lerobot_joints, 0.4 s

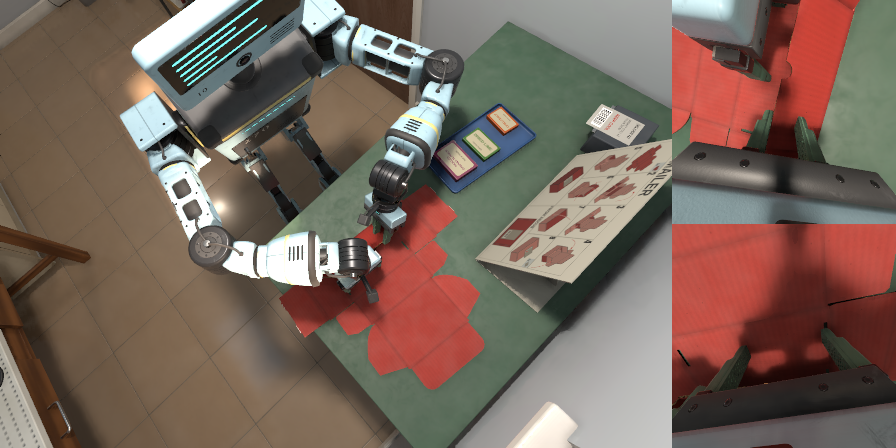R joints 119 12 -95 67 91 -84 53, 599 -54 15, 1 0 -100, 4 -100 0, 99. L joints 113 31 -86 101 80 -70 -20, 547 56 39, 21 -32 -92, -98 -3 -21, 32. Torso joints 367. Base. Camera 797 -93 966, -36 7 -93, 58 80 -16
{"right_j1.pos": 119.0, "right_j2.pos": 11.6, "right_j3.pos": -95.4, "right_j4.pos": 67.3, "right_j5.pos": 91.0, "right_j6.pos": -84.3, "right_j7.pos": 53.3, "right_grip.pos": 90, "left_j1.pos": 113.1, "left_j2.pos": 31.3, "left_j3.pos": -85.9, "left_j4.pos": 100.7, "left_j5.pos": 79.5, "left_j6.pos": -69.8, "left_j7.pos": -20.0, "left_grip.pos": 30, "t1.pos": 367.1, "forward.pos": 0.0, "left.pos": 0.0, "turn_left.pos": 0.0}

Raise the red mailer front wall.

{"right_j1.pos": 118.0, "right_j2.pos": 11.1, "right_j3.pos": -96.2, "right_j4.pos": 66.5, "right_j5.pos": 90.8, "right_j6.pos": -84.1, "right_j7.pos": 52.7, "right_grip.pos": 91, "left_j1.pos": 112.0, "left_j2.pos": 31.0, "left_j3.pos": -86.9, "left_j4.pos": 100.0, "left_j5.pos": 78.2, "left_j6.pos": -68.9, "left_j7.pos": -20.2, "left_grip.pos": 29, "t1.pos": 366.1, "forward.pos": -0.1, "left.pos": 0.0, "turn_left.pos": 0.0}
